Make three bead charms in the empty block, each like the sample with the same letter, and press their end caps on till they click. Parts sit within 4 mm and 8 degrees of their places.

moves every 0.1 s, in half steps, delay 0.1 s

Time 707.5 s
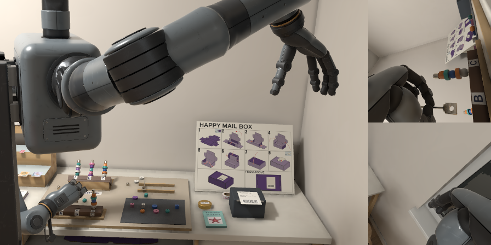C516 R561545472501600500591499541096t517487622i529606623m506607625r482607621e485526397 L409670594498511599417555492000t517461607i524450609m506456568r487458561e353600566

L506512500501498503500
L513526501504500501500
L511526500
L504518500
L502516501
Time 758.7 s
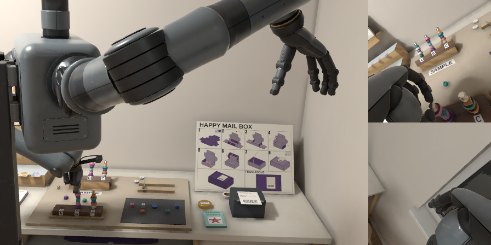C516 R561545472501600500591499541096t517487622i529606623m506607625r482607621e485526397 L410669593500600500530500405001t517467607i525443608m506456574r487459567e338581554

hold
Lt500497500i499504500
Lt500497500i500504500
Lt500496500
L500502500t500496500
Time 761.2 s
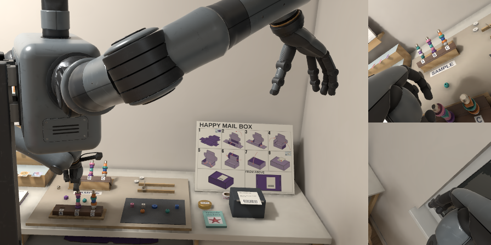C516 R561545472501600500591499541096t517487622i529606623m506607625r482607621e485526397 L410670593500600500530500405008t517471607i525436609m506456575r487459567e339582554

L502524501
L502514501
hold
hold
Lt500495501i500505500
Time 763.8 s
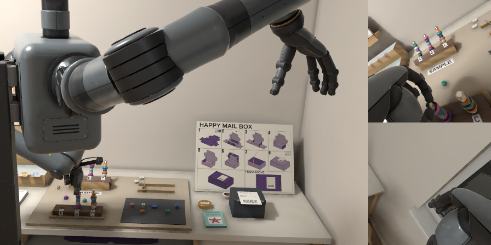C516 R561545472501600500591499541096t517487622i529606623m506607625r482607621e485526397 L410673594500600500530500405002t517468608i525442609m506456565r487458558e340584554

Lt500502500i500497500
Lt500503500i500497500
Lt500503500i500495500m500500501
Lt500501500m500500505r500501504
L501486503m500500506r500501505e497496507
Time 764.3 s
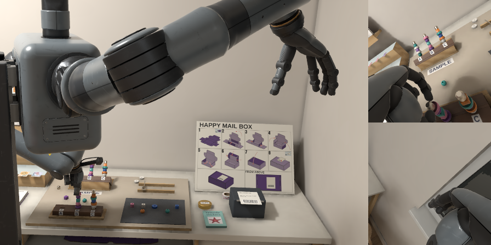C516 R561545472501600500591499541096t517487622i529606623m506607625r482607621e485526397 L410673594500600500530500405008t517471607i525437609m506456567r487458559e340584554

L506462507m500500506r500501506e493488508
L516458519500506500500m500500505r500501505
L532474534498518499500
L543494545499528497500
L546506552499534497500e507506563
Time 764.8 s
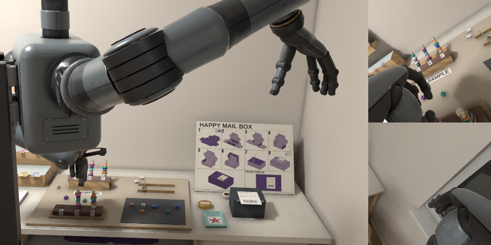C516 R561545472501600500591499541096t517487622i529606623m506607625r482607621e485526397 L416666600501600499518499402008t517471607i526436609m506456574r487460566e339583561

L549514556497536497500e513506572
L553518562497536497500e519508572
L555518562497536497500e526508570
L557518563498536499500e528504571
L557518563499538497500e532502571
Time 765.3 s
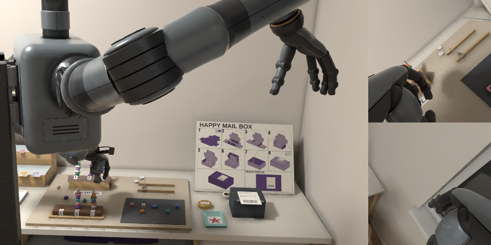C516 R561545472501600500591499541096t517487622i529606623m506607625r482607621e485526397 L431671617502600496484496401008t517471607i526436609m506456575r487460566e345585580

L557520563497538497500e533498569
L555520562497536497500e538498568
L555520562497536497500e542496568
L555520562497536497500e547494566
L555518562499536497500e552490564
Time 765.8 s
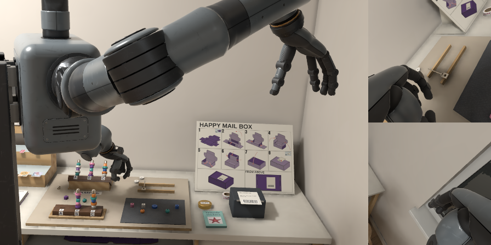C516 R561545472501600500591499541096t517487622i529606623m506607625r482607621e485526397 L446677634502600492451494413008t517471607i526436609m506456575r487460566e356584599

L556518561499536497500
L552520559497536497500
L548520553497536497500
L540518546497536497500
L532518538499530497500
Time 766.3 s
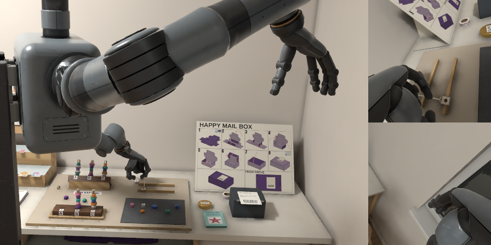C516 R561545472501600500591499541096t517487622i529606623m506607625r482607621e485526397 L460683649501599489424493435008t517471607i526436609m506456575r487460566e373581615

L527522534500520500500
L519520523500510500500
L509508510
hold
hold
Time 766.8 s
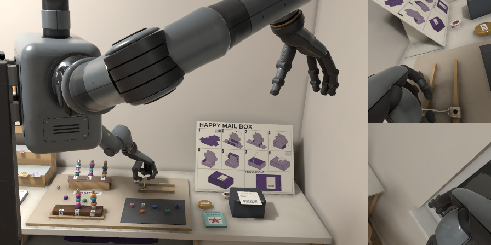C516 R561545472501600500591499541096t517487622i529606623m506607625r482607621e485526397 L464686655500599488418494443008t517471607i526436609m506456575r487460566e381580619

hold
hold
L502516501
L502530501t500498500i500503500
L502532501t500496500i499505500
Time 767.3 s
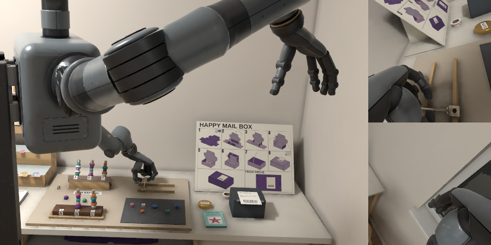C516 R561545472501600500591499541096t517487622i529606623m506607625r482607621e485526397 L464690654500599488418493443008t517471607i525436609m506456575r487460566e382583618

L500526500i499505500
L500514500t500497500i499505500
Lt500498500i499505500
Lt500498500i499505500
Lt500497500i499506500
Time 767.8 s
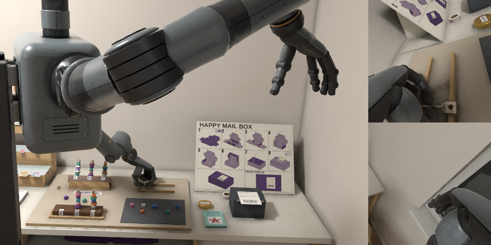C516 R561545472501600500591499541096t517487622i529606623m506607625r482607621e485526397 L464693655500599488418494443000t517466608i525445609m506456575r487460566e384586617

Lt500496500i500505499
Lt500496500
Lt500496500
Lt501499499i500502499
Lt501498498i500504498m500500498r500499498
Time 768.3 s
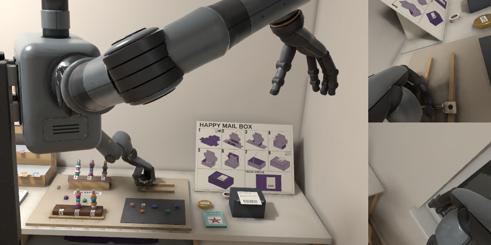C516 R561545472501600500591499541096t517487622i529606623m506607625r482607621e485526397 L464693654500599488418494443000t517462608i524449609m506456575r487460566e384586617

L499496497t501496497i499506496m500500497r500500497
L496472494i500505497
L493448484t501497499i500503499m500500497r500500497
L486440464508496501500m500500497r500500497
L479444444517490505500m500500497
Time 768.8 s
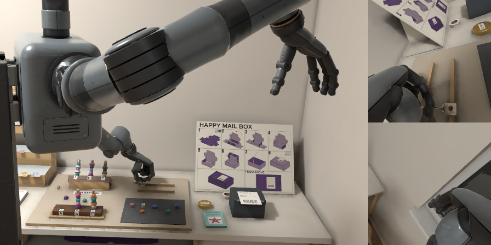C516 R561545472501600500591499541096t517487622i529606623m506607625r482607621e485526397 L463684651500600491419495442000t517462607i524451609m506456570r487460562e376581617

L472452433526486506500t501497499i500503498m500500497r500499498
L471458426532482506500e436530434
L468466418534482507500e445534431
L467468414534482507500e457534429
L466470411534482507500e466534429
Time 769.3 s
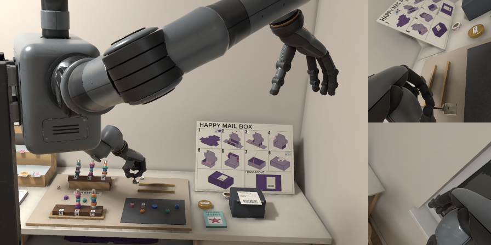C516 R561545472501600500591499541096t517487622i529606623m506607625r482607621e485526397 L454673631493598518428508431000t517462607i524451609m506456567r487459560e359588599

L464470411534482507500e475534432
L460470416532482506500e480530436
L455470422532482506500e482522441
L445470431534490507500e477504454
L437472441534500507500e469484469
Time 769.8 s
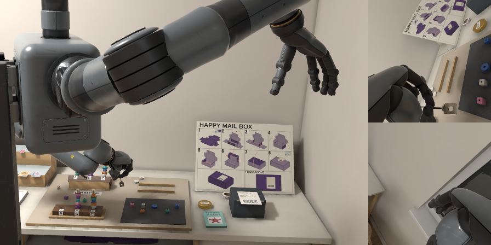C516 R561545472501600500591499541096t517487622i529606623m506607625r482607621e485526397 L442663610484587546438527427000t517462607i524451609m506456567r487459560e353593584

L427474450534510507500e464464484
L419474460534514507500e460450497
L414474466531516508500
L410474471533518509500
L408474472534518507500
